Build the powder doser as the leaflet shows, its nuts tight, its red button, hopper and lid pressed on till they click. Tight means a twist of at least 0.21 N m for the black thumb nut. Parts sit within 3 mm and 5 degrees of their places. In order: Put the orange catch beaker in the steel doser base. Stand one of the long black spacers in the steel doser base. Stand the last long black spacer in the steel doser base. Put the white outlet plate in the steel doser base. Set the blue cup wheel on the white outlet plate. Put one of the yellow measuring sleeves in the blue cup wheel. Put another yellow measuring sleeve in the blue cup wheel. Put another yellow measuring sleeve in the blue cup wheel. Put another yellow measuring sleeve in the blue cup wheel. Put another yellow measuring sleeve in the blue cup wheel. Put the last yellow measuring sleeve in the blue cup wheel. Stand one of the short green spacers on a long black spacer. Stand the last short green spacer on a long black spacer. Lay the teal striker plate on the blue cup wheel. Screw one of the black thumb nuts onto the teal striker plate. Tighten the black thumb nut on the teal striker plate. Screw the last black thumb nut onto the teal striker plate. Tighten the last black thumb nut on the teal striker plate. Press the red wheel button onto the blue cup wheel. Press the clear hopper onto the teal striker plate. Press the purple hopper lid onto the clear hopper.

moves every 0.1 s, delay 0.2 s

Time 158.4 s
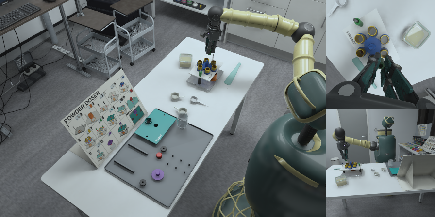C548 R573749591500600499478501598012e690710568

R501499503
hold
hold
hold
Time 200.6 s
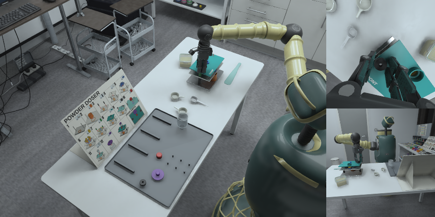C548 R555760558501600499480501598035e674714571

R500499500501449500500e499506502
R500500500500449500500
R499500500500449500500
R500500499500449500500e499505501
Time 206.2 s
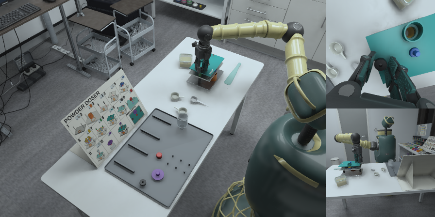C548 R555760558500600500583500556034e675710570

R500499499501449500500
R500499499501449500500e499506502
R500499499500449500500
R500500500500449500500
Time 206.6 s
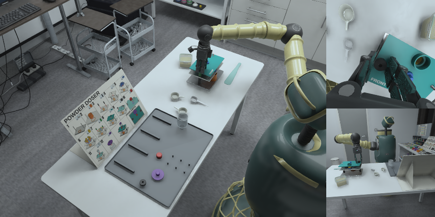C548 R555760558500600500519500598034e674713571

R500500500500449500500e499506502
R499500499500450500500
R499500499500450500500e498507502
R500499499501449500500
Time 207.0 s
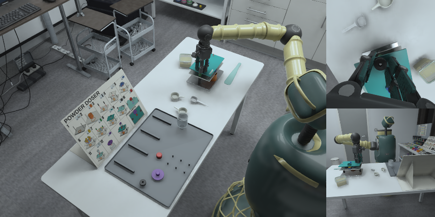C548 R555760558501600499444501583034e674715572

R500499500501449500500
R500500500500449500500e499504501
R500500499500449500500
R500500500500449500500e499507502
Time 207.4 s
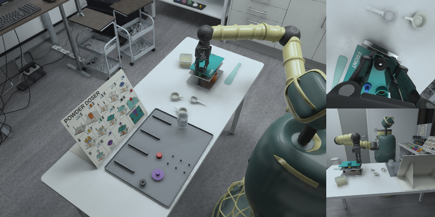C548 R555760558501600500402501519034e674717572

R500499499500450500500
R500500499500450500500
R500499499500449500500e499505501
R500499500500449500500
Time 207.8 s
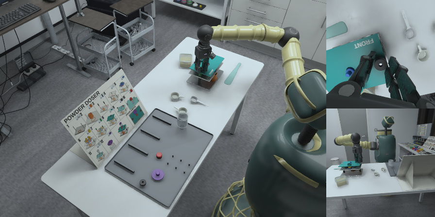C548 R555760558501600500417500444034e673719573

R500500500500453500500
R500500499500471500500
R500501499500494500488e499504501
R500501500500520500500
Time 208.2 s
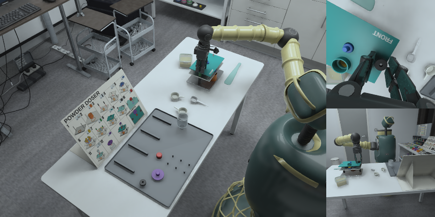C548 R555760558501600500474500403034e673720573

R500500500500541500500
R500499500500549500500e500496499
R500499500500551500500
R500499500500551500496e500496499
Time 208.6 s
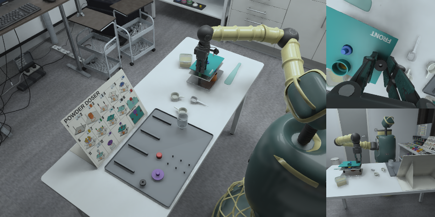C548 R555761558501600500440500420025e674720573

R500499500500550500500
R500499500500550500500e500496499
R500499500500550500500
R500499500500550500500
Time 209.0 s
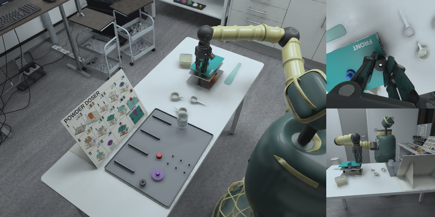C548 R555761558500600499401500485025e674718573

R500499500500550499500e499496499
R500499500500550499500
R500499500500551500500
R500499500500551500500e500494498
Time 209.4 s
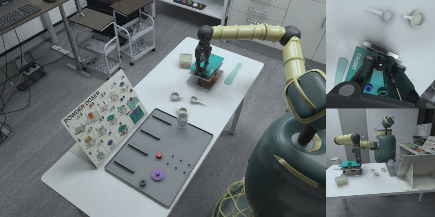C548 R555761558500600500419501558025e674716572

R500499500500550499500
R500499499500550499500e499496499
R499499499500550500500
R500498499500550500500
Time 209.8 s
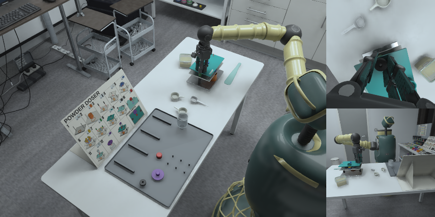C548 R555761558501600500483500599025e674714571

R500498500500550500500e500494498
R500498500500550500500
R500498499500550500500e500496499
R499498499500550500500
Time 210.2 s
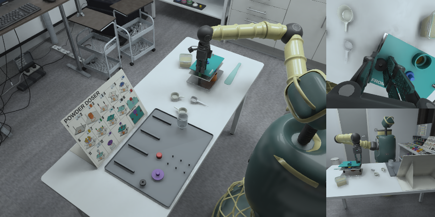C548 R555761558501600500557500582025e675711571

R499498499500550500500
R500498499500550500500e501494498
R500498499500550500500
R500498499500551500500e500494498
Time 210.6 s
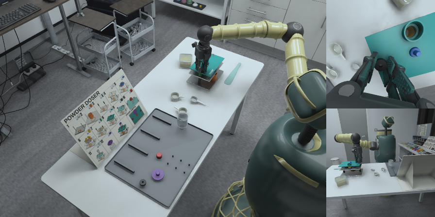C548 R555761558501600500598499519025e675708570

R499498499500551500500
R499498499500551500500e500493497
R499498499500547500500
R499498499500529501504
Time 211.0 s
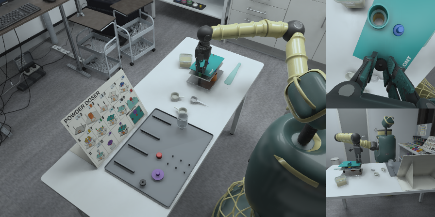C548 R555761558501600500584499445026e675705569

R500498499500511500500
hold
R499498499500502500506
hold
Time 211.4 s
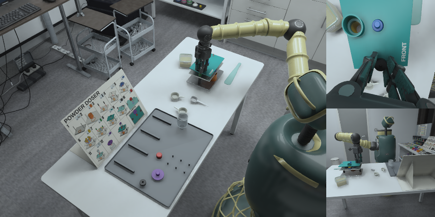C548 R555761558501600500560499420025e675704568

hold
R499498499500501500510
R500498499500501500509
hold
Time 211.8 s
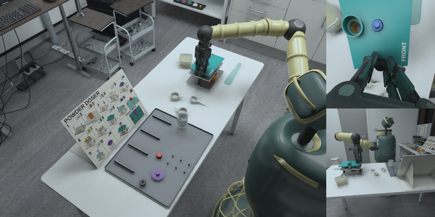C548 R555761558501600500560499420028e675704568

R500500500
R499496500
R500487499500499500500
R499480495500497500500e498496499
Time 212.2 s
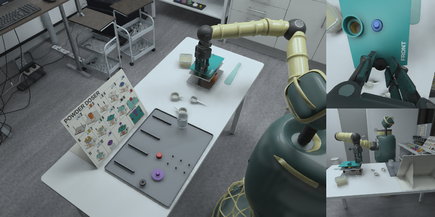C548 R555760558501600500559499419034e675703568

R495481488500494500500
R490489479500491500503
R485498470500490500500
R482504462500488500500e477491498
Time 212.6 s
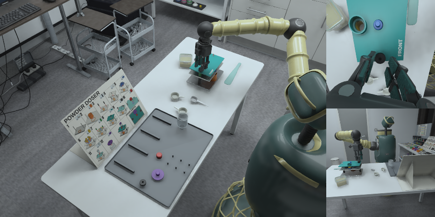C548 R554753555501600500564499423035e672700567

R478506456500485500500e471491498
R477506452500484500500e467489496
R476505450500484500500e466488494
R477505450500484501500e464488492
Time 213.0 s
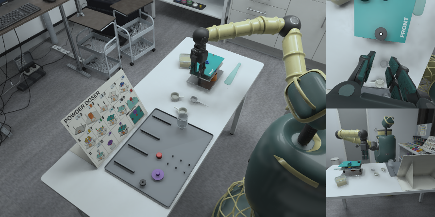C548 R545754538501600500579499438037e660695566

R477505451499484501500e463489492
R477505451499484500500e461490491
R476505451499484500500e459491489
R476505451499484500500e458493487
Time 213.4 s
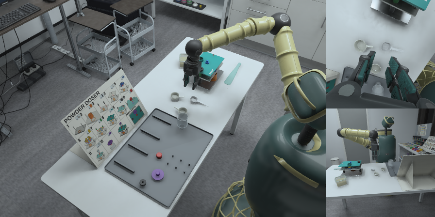C548 R535757516501600500591499459037e643690562

R476505451500484501500e458493486
R476505451500484501500e457494484
R477505451499484500500e457496483
R476505451499484500500e457498481
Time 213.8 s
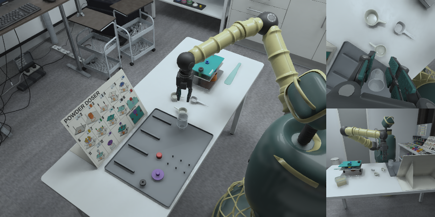C548 R524759494501600501598499483037e623686555

R476506451499484501500e456499479
R476507451499484501500e457500478
R477508452500484501500e457501476
R477509452500484501500e457504474
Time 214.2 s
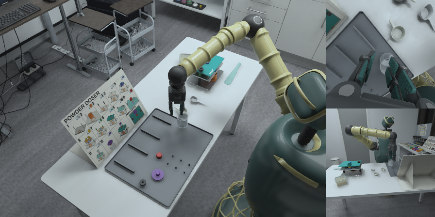C548 R514762472501600500600499507037e604685546

R477509452499484500500e458506473
R477511452499484500500e459507472
R476512452500484501500e459508470
R477513452500484501500e460511469
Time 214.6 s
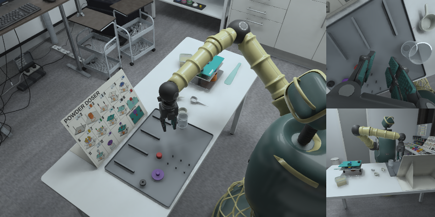C548 R503766451501600500595499532037e584687533

R477513452499484501500e462512468
R477513453499484501500e464513466
R477513453500484501500e465513464
R477513453500484500500e466515463
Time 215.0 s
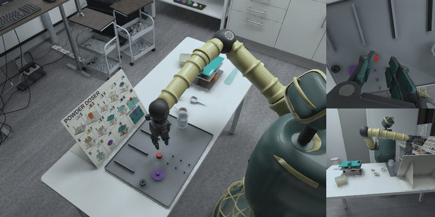C548 R493772430501600500584499554037e567692518

R477513453500484501500e468515461
R477514454500485501500e471516461
R478513456499485501500e474517463
R481512462499487501500e479515468
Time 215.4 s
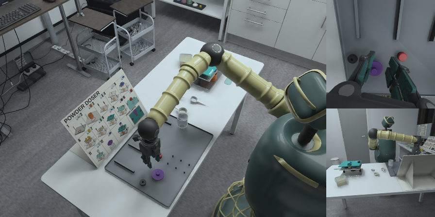C548 R483778408501600501568499573037e552699501

R486509473500491501500e485511475
R492505484500495501500
hold
R499500500
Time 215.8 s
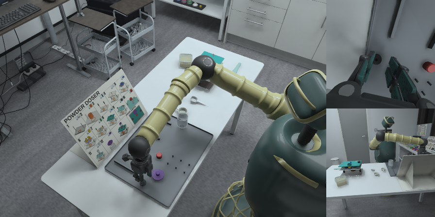C548 R476782394501600500555499584037e545704489

R500500501
R500500500500499500500
hold
hold
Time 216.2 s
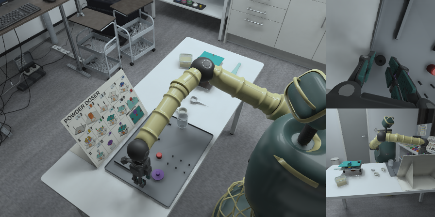C548 R475783393500600500554500584037e545704489

R500507500
R501514499
R501516499e497508500
R500512500e497508501
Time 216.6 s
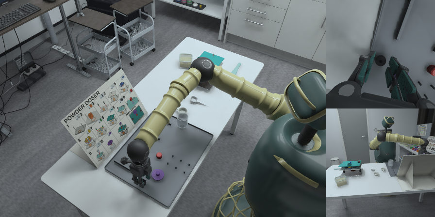C548 R475785393501600500553500585037e545705489

R500507500
hold
hold
R500500500500500500483
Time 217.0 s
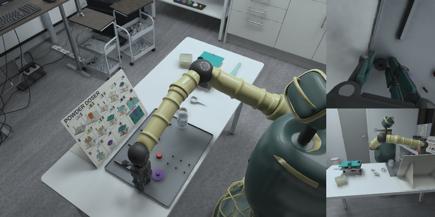C548 R476789393501600500553500585037e544707489

hold
hold
hold
R500498500
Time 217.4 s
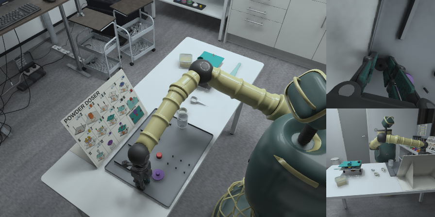C548 R476789393501600500553500585025e544708489

R500491501500500500492
R501483503
R506480510e508490511
R510482519e512491520
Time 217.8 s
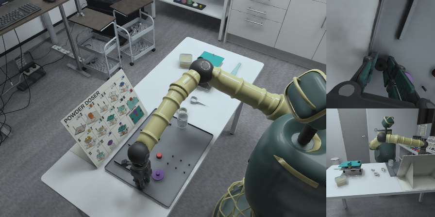C548 R476786393500600500553500585025e545705489

R515485530e517491530
R520487538e521491537
R523488543e525490540
R523487546e528491541
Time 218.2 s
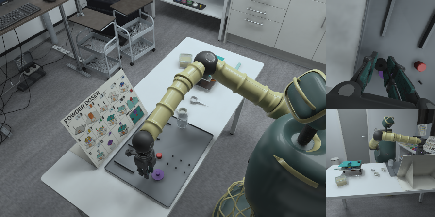C548 R482779406500600500553500585025e552701502

R523486546e530492541
R524487546e531493539
R524487546e533494538
R524487546e535495537
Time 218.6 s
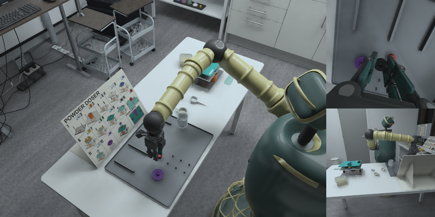C548 R493773426500600500553500585025e566697520

R524487546e536496535
R524487546e538497534
R524488547e539498533
R524488547e540500531
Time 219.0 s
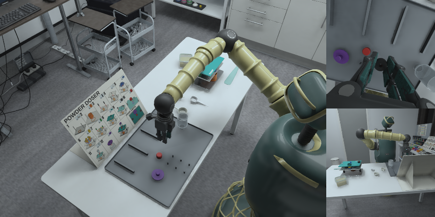C548 R503767446500600499553501585025e582695537

R524490547e541502530
R524492547501500500500e542504528
R524494547e543505527
R524496547e543507525
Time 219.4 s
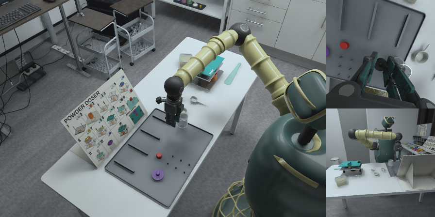C548 R514763467500600500553501585025e601696550

R524497548e543510524
R523498547e542511521
R521499542501497499500e538510518
R519499536501494499500e532510514
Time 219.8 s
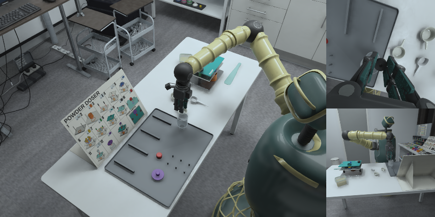C548 R525761488500600500554501584025e621701561

R516498532501489499500e529510512
R515498530500484500500e527511510
R514497528500482500500e526512510
R514497528501482500500
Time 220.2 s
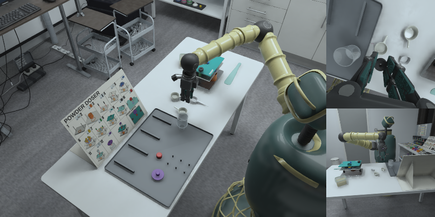C548 R532761503500600500539500592025e635706567

R514497528501482499500
R515496528501482499500
R514495527501482500500e523511506
R514494527500483500500e523512506
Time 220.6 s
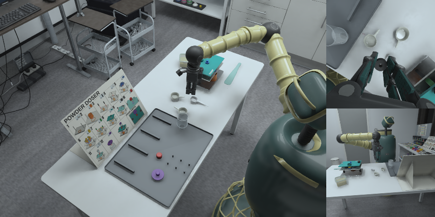C548 R539759516500600500511500599025e646710570

R514495528500483499500e522510505
R514494527501482500500e522509504
R514493527501482500500e521509503
R514493527501482500500
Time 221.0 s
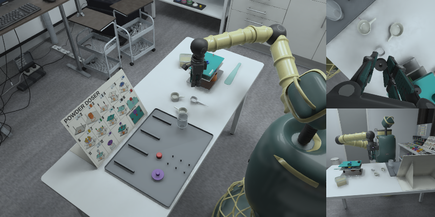C548 R545757528500600500484500599025e656715573

R514494527500482499500
R514493527500482499500
R514494527501483500500
R514495527501483500500e517509501
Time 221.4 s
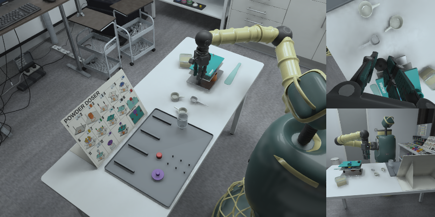C548 R552754541501600499457501590025e666718573

R514496528501482500500e517510501
R514497528500482500500e518511501
R515497527500482500500
R515499528501482499500
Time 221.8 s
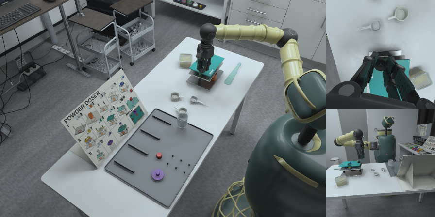C548 R558752553500600499434500575025e674722574

R514499527501482500500
R514499527501482500500
R515499528501483500500
R514499528501483500500
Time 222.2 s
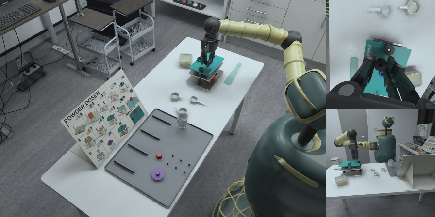C548 R565752566500600500416500554025e681725573

R514499527500482500500e512508499
R514500527500482499500e510510500
R514500528501482499500
R514500527501483500500
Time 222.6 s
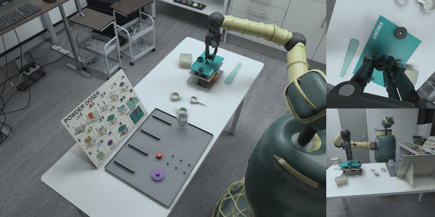C548 R571752579500600499404500529025e687728573

R512500523501485500500
R509500518501488500500
R505500509501493500500
R502499502
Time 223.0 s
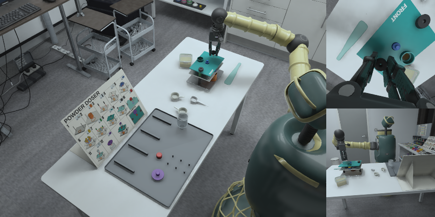C548 R577752589500600500400500506025e690730572

hold
hold
R501504504
R502508509499500500500
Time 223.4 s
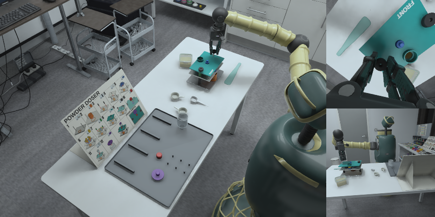C548 R577752590500600500400500504025e691730572

R502510510
R501510507
R500508502
R500506500
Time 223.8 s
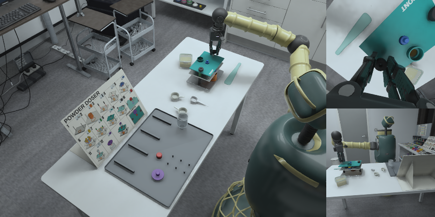C548 R578756594500600499400500504025e692731572

R500507499
R500507499
hold
hold
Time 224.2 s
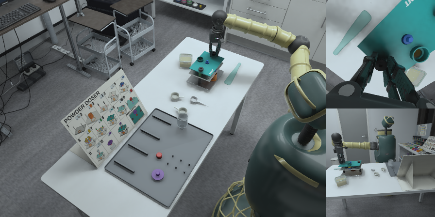C548 R578759594500600500400500504025e693732572

R500502499500521500500
R500502499500543500500e500502500
R500502500499549500500
R500502500499550500500
